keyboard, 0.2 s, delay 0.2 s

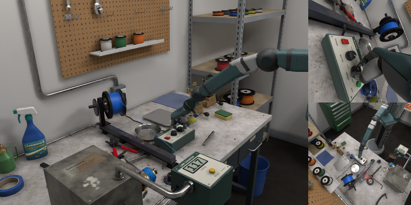R 115 668 1293, 12 97 20, -96 6 27, 11, tips 20 28 124, 16 64 124, 6 44 63. Base. Camera 1546, -1 37 93, 100 3 0

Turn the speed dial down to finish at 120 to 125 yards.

> f1 s1 i7 q7 x11
